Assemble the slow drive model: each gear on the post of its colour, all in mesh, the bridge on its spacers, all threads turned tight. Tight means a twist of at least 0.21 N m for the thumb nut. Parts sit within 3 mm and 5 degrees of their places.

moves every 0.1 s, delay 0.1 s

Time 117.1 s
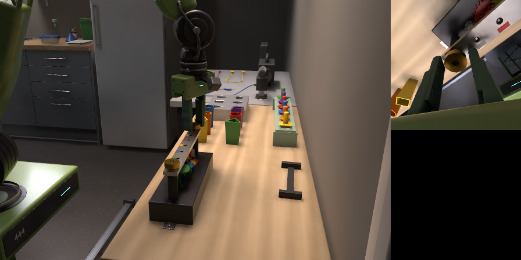C520 R500581469500600500443500418036e428428458

R500500500500491500500
R500500500
hold
hold
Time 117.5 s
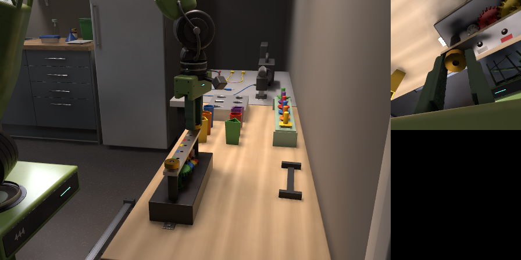C520 R500581469500600500456500410027e428428458

R500500500500502500500
R500500500500515500500
R500500500500531500500
R500500500500538500500
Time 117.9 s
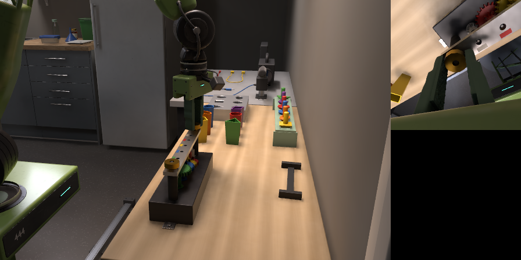C520 R500581469500600500442500418027e428428458

R500500500500539500500
R500500500500539500500
R500500500500540500500
R500500500500540500500
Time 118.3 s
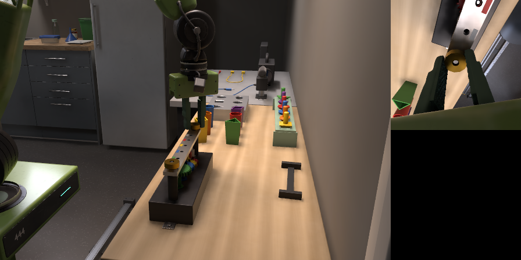C520 R500581469500600500406500465027e428428458

R500500500500540500500
R500500500500539500500
R500500500500539500500
R500500500500540500500
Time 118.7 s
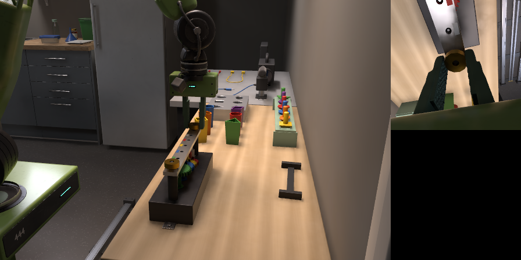C520 R500581469500600500403500524027e428428458

R500500500500540500500
R500500500500539499500
R499500500500539499500
R499500500500540500500
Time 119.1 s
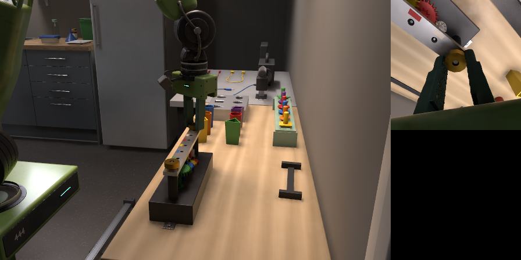C520 R500581469500600500434500575027e429428458

R499500500500540500500
R499500500500540500500
R499500500500539500500
R499500500500539500500
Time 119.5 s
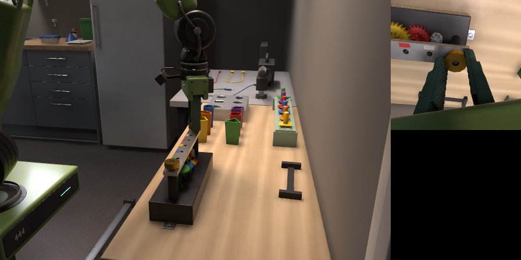C520 R500581469500600500489500599027e429428458

R499500500500540500500
R499500501500540500500
R499500501500540500500
R499500501500539499500
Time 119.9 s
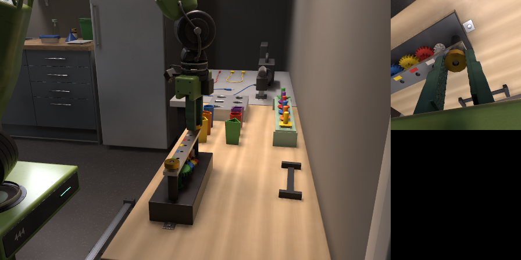C520 R500581469500600500547500588027e429428458

R499500501500539499500
R499500501501540500500
R499500501501540500500
R499500501501539500500
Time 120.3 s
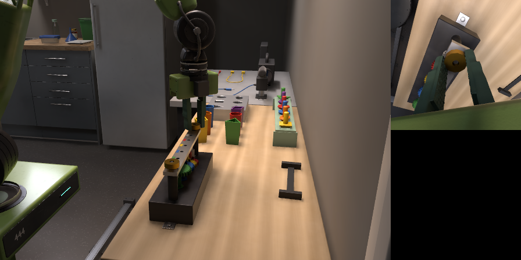C520 R500581469500600500589500545027e428428458

R500500501501539500500
R500500501501540500500
R500500501501540500500
R500500501500539500500
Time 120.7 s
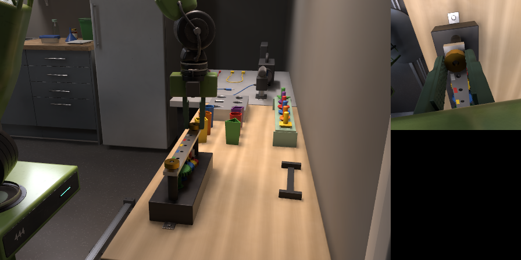C520 R500581469500600500599500487027e429428458

R500500501500539500500
R500500501500540499500
R500500501500540499500
R500500501500540500500
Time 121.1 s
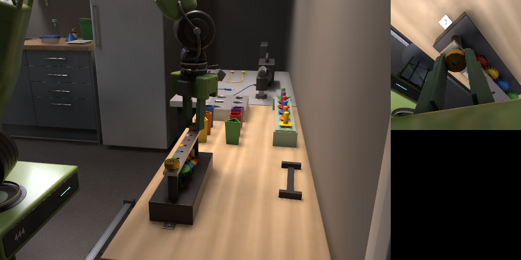C520 R500581469500600500574500433027e429428458

R500500501500539500500
R500500501500530499500
R500500501500515499500
hold
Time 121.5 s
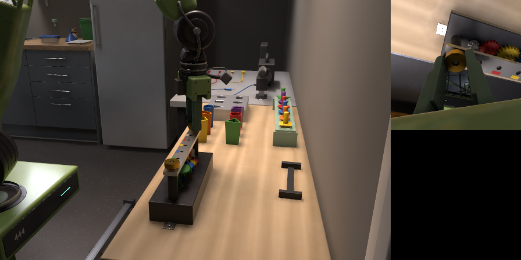C520 R500581469500600500533500406027e429428458

hold
R500500501500499500510
R500500501500499500509
hold
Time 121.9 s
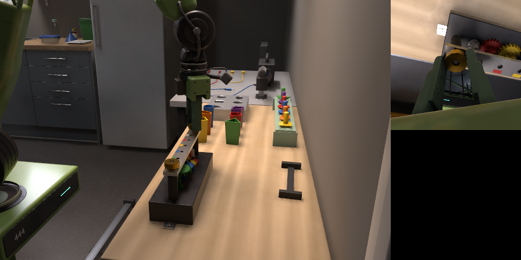C520 R500581470500600500532500405035e429428458

hold
R500500500500497500500
R500500500500483500500
R500500500500468500500
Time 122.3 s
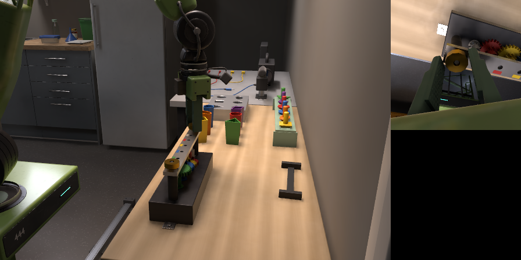C520 R500581470500600500537500407036e429428458

R500500500500462500500
R500500500500461500500
R500500500500461500500
R500500500500460500500
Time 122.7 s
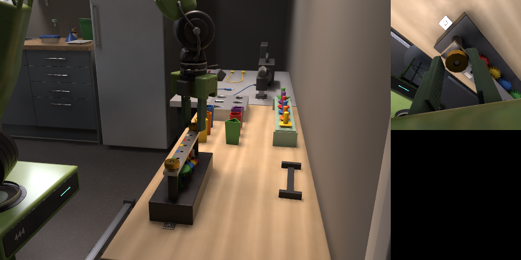C520 R500581470500600500582500442036e428428458

R500500500500460500500
R500500500500461500500
R500500500500461500500
R500500500500460500500
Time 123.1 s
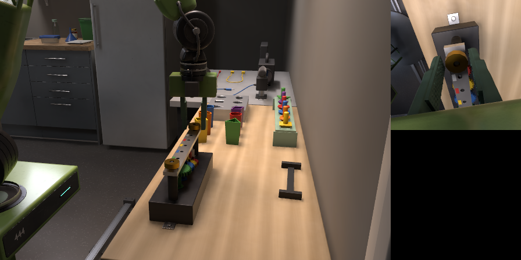C520 R500581470500600500600500499036e428428458

R500500500500460500500
R500500500500461500500
R500500500500461500500
R500500500500460500500
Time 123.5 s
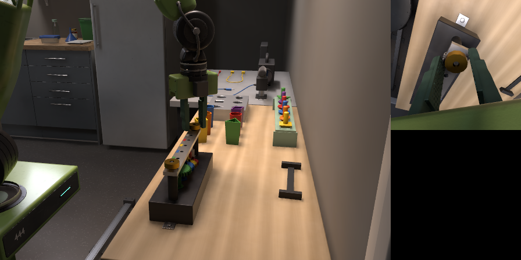C520 R500581470500600500583500556036e428428458

R500500500500460500500
R500500500499461500500
R500500500499461500500
R500500500500460500500
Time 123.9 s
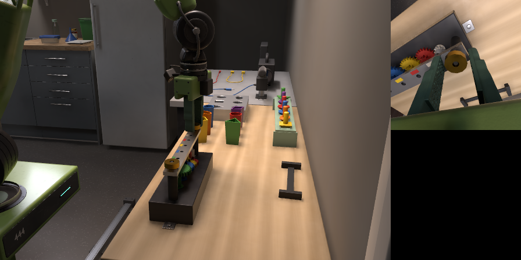C520 R500581470500600500536500593036e428428458

R500500499500460500500
R500500500500461500500
R500500500500461500500
R500500500500461500500
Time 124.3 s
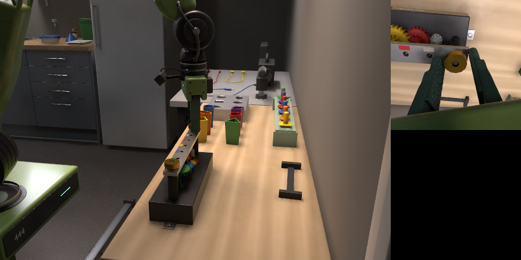C520 R500581470501600500477500597036e428428458

R500500500500460500500
R500500500499460500500
R500500500499461500500
R500500500500461500500
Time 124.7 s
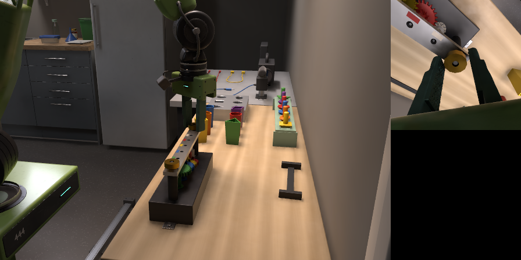C520 R500581469500600500426501567036e428428458

R501500500500460500500
R500500500500460500500
R500500500500461500500
R500500500500461500500
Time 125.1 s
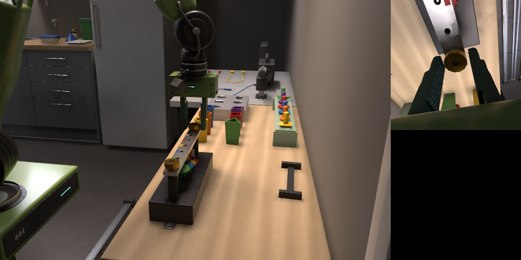C520 R500581469500600500401500513036e428428458

R500500500500461500500
R500500500500460500500
R500500500499460500500
R500500500499461500500
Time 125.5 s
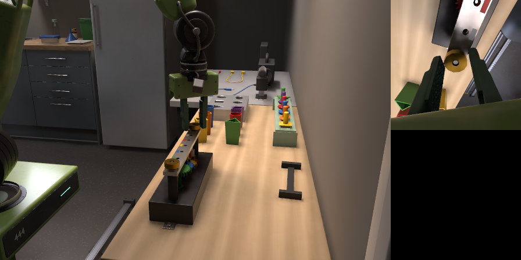C520 R500581469500600500411500454036e428428458

R500500500500461500500
R500500500500461500464
R500500500500471500500
R500500500500487500500
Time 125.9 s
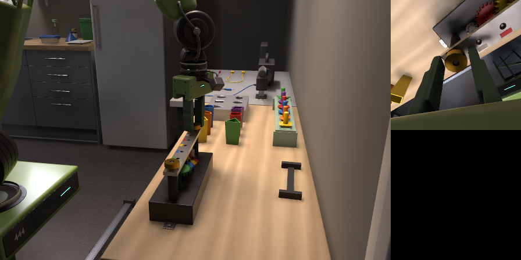C520 R500581469500600500451500413033e428428458

hold
hold
hold
hold
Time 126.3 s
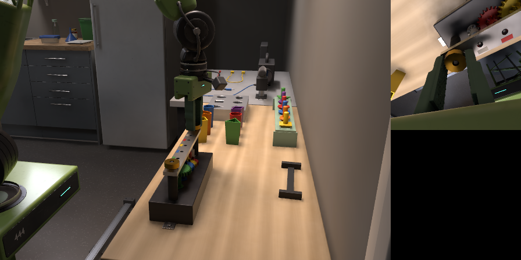C520 R500581469500600500456500410027e429428458

R500500500500510500500
R500500500500527500500
R500500500500537500500
R500500500500539500500
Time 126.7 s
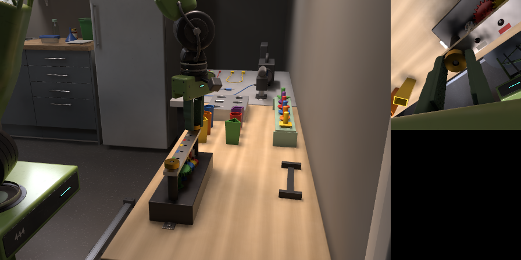C520 R500581469500600500434500425027e429428458

R500500500500539500500
R500500500500540500500
R500500500500540500500
R500500500500539500500
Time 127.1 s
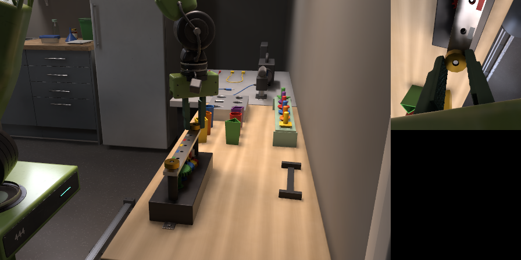C520 R500581469500600500403500476027e429428458

R500500500500539500500
R500500500500540500500
R500500500500540499500
R500500500500540499500
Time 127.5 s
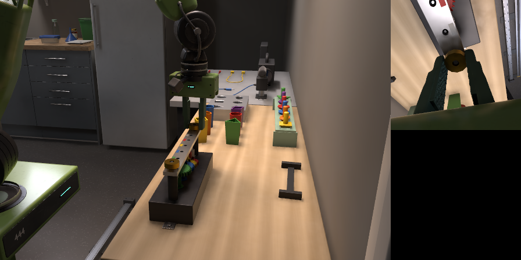C520 R500581469500600500406500535027e429428458

R499500500500539500500
R499500500500539500500
R499500500500540500500
R499500500500540500500
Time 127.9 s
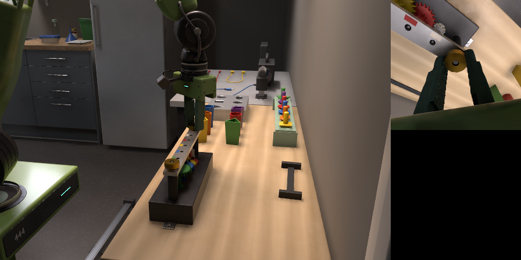C520 R500582469500600500442500582027e429428458

R499500500500539500500
R499500500500539499500
R499500500500540499500
R499500500500540500500
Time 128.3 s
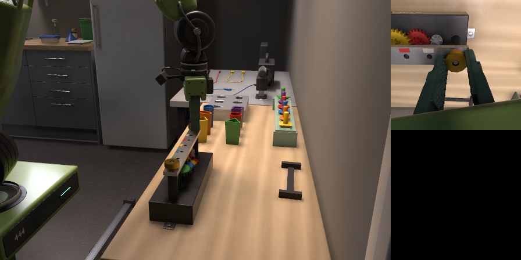C520 R500582469501600500499500600027e429428458

R499500501501540500500
R499500501501539500500
R499500501501539500500
R499500501501540500500
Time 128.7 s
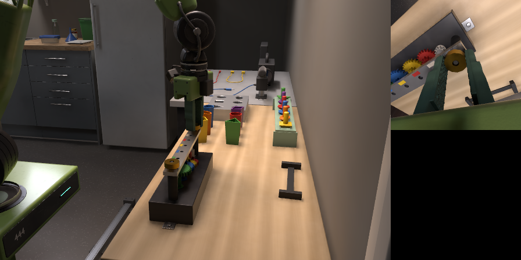C520 R500582469500600500556500583027e429428458

R499500501501540500500
R499500501501539500500
R499500501501539500500
R499500501501540500500
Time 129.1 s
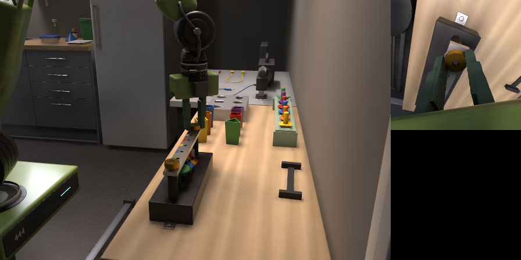C520 R500582469500600499593500536027e429428458

R500500501501540500500
R500500501501539500500
R500500501500539499500
R500500501500540499500
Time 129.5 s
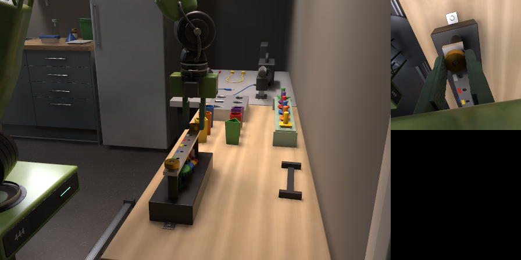C520 R500582469500600500597500477027e429428458

R500500501501540499500
R500500501501540499500
R500500501500539500500
R500500501500539500500
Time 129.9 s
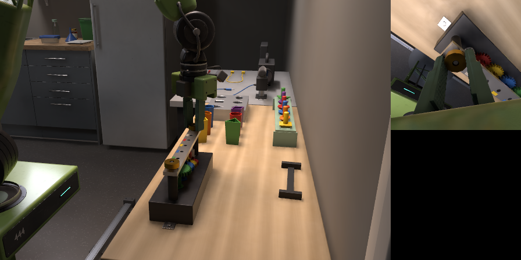C520 R500582469500600500567500426027e429428458

R500500501500535500500
R500500501500520500500
hold
hold
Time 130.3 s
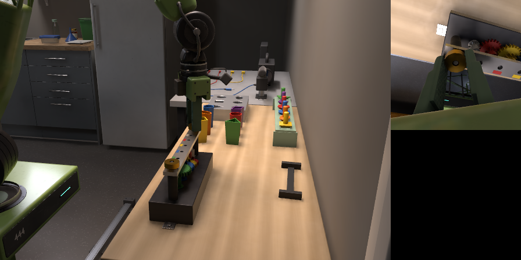C520 R500582469500600500532500405027e429428458

R500500501500500500510
R500500501500500500509
hold
hold
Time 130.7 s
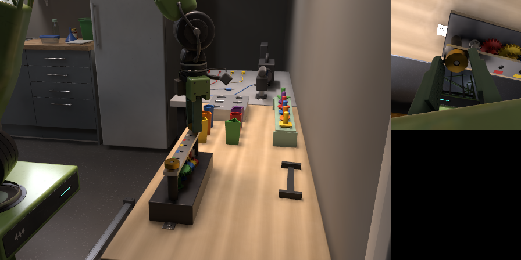C520 R500582470500600500532500405036e429428458

R500500500500499500500
R500500500500488500500
R500500500500472500500
R500500500500462500500
R500500500500460500500
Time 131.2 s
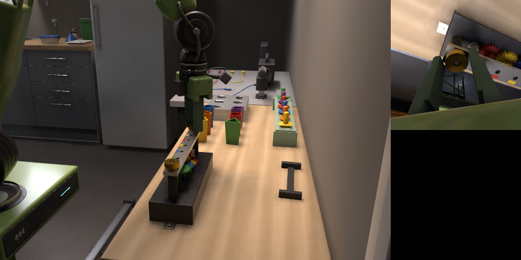C520 R500582470500600500551500414036e429428458

R500500500500461500500
R500500500500461500500
R500500499500460500500
R500500499500460500500
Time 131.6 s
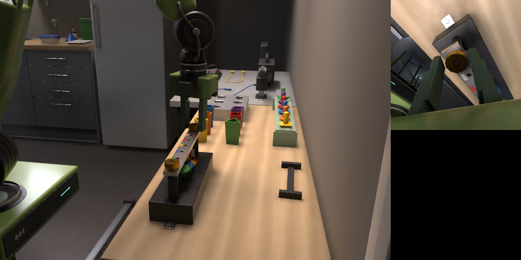C520 R500582470500600500591500458036e429428458

R500500500500461500500
R500500501500461500500
R500500500500460500500
R500500500500460500500
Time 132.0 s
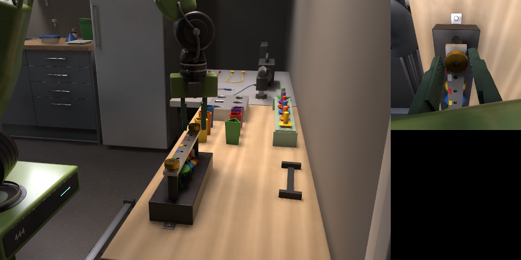C520 R500582470500600500599500517036e429428458

R500500500500461500500
R500500500500461500500
R500500500499461500500
R500500500499464500464
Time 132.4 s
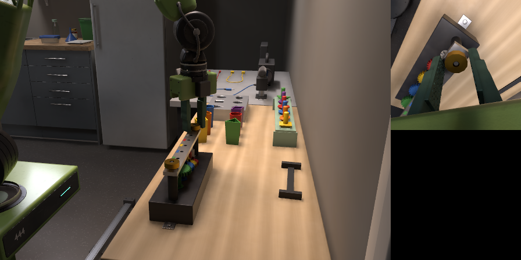C520 R500582469500600500571500570036e429428458

R500500500500479500500
R500500500500493500500
R501500500500499500500
hold
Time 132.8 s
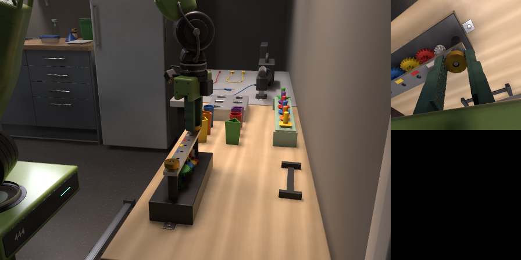C520 R500582469500600500543500590028e429428458

hold
R500500500500504500500
R501500500500519500500
R500500500500534500500
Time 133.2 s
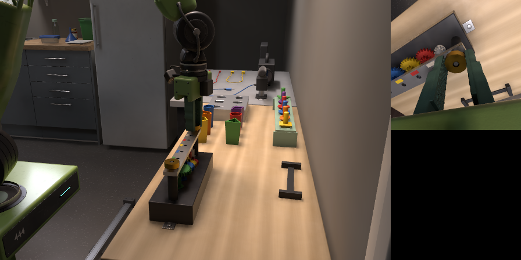C520 R500582469500600500545500589027e429428458

R500500500500539500500
R500500500500540500500
R500500500500540500500
R500500500501540500500
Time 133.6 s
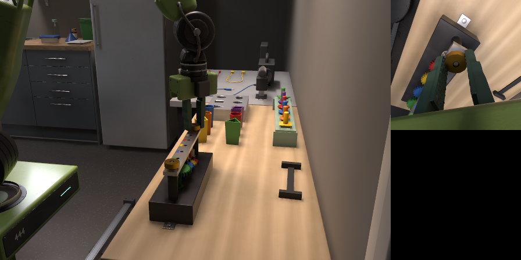C520 R500582470500600500585500552027e429428458

R500500500501540500500
R500500500500540500500
R500500500500540500500
R500500500500540500500
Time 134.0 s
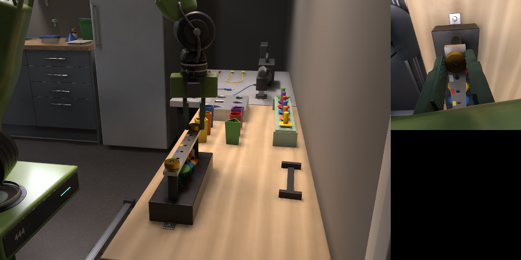C520 R500582470500600500600500494027e429428458

R500500500500540500500
R499500500500540500500
R499500500500539500500
R499500500500529500500
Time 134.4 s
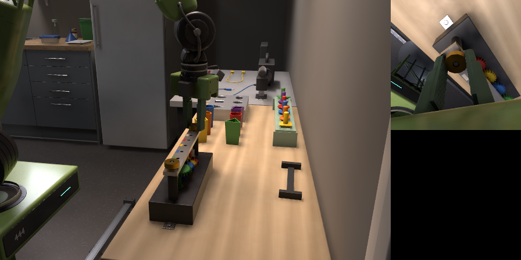C520 R500582470500600500579500438027e429428458

R499500500500515500500
hold
hold
R499500500500501500510
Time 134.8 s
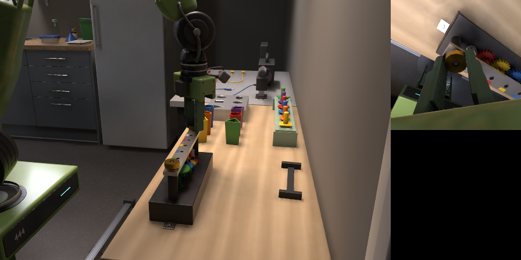C520 R500582469500600500560500420028e429428458

hold
hold
hold
R500498500
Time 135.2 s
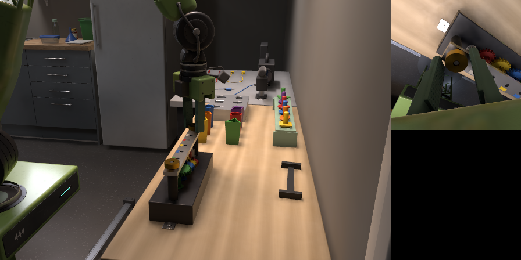C520 R500582469500600500560500420038e429428458

R501489500
R501478500
R502467498500500500503
R505460497500500500530
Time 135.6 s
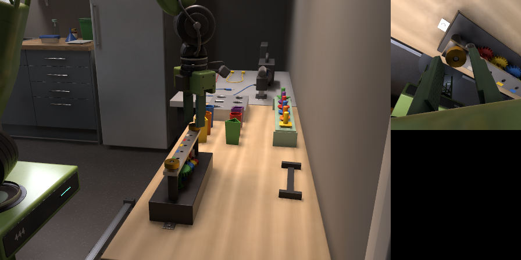C520 R500577469500600500560500420038e425426457

R506458496
R506462496500500500531
R506473496
R505486497
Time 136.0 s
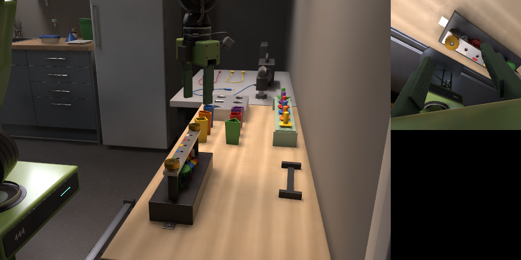C520 R502559468500600500560500420078e413423455

R503495498
hold
hold
hold
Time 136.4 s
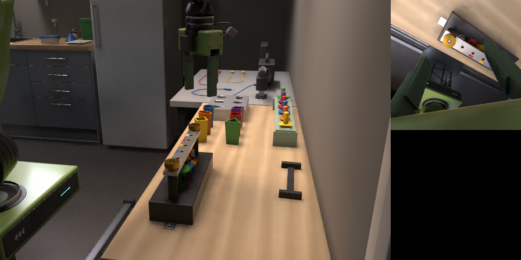C520 R504555467500600500560500420081e412423454

hold
hold
hold
hold
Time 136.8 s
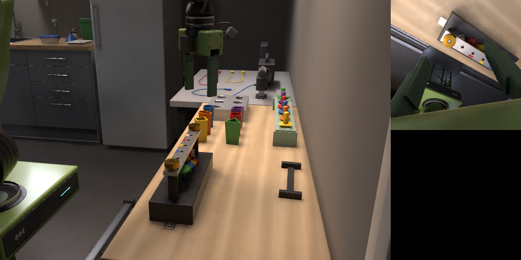C520 R504556467500600500560500420081e412423454

hold
hold
hold
hold
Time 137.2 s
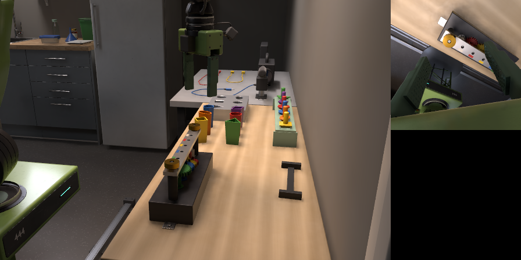C520 R504556467500600500560500420081e412423454

done
